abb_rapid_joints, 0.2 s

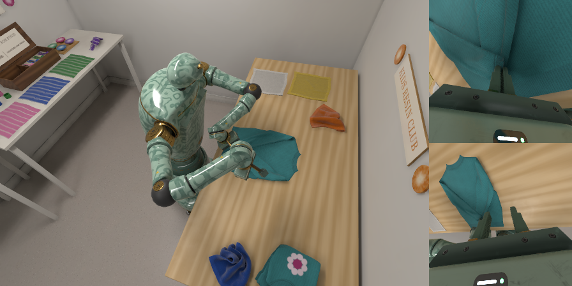R joints 127 58 -95 104 -99 104 -160, 509 -248 1035, 8 29 -95, -8 -95 -29, 42. L joints 99 -3 -106 115 118 -137 118, 385 4 822, 42 31 -85, -68 -51 -53, 3. Torso joints 219. Base. Camera 612 -736 1894, -27 54 -80, 94 34 -8
T_ROB_R: MoveAbsJ [127.1,58.3,-95.3,103.9,-99.0,103.8,-160.1], vmax, fine, tool0;
T_ROB_R: g_MoveTo 42.5;
T_ROB_L: MoveAbsJ [99.1,-3.2,-105.8,115.1,118.0,-136.8,117.6], vmax, fine, tool0;
T_ROB_L: g_MoveTo 3.3;
Set_torso [219.4];
Set_base [0.0,0.0,0.0];

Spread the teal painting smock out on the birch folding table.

T_ROB_R: MoveAbsJ [127.1,58.3,-95.3,103.8,-99.0,103.8,-160.2], vmax, fine, tool0;
T_ROB_L: MoveAbsJ [99.0,-3.2,-105.7,114.9,117.9,-136.8,117.4], vmax, fine, tool0;
T_ROB_L: g_MoveTo 26.4;
Set_base [0.1,-0.2,0.0];
